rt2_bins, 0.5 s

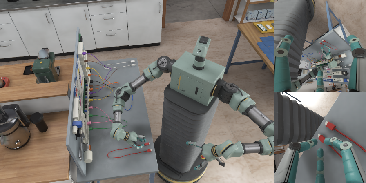R 403 -148 52, -52 48 -71, 52 -48 -71, 24, tips 0 -17 146, 18 10 146, -18 11 147. L 383 231 286, -2 -53 -85, 88 39 -27, 142, tips 0 82 147, 71 -41 147, -71 -41 147. Base. Camera 1040 354 1491, -52 -43 -74, -61 79 -4

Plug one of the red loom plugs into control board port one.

0 113 140 112 128 128 132 197 128 122 128 130 130 128 126 129 128 128 128 128 128 128 128 0 128 128 128 128 128 128 128 128 128 128 128 128
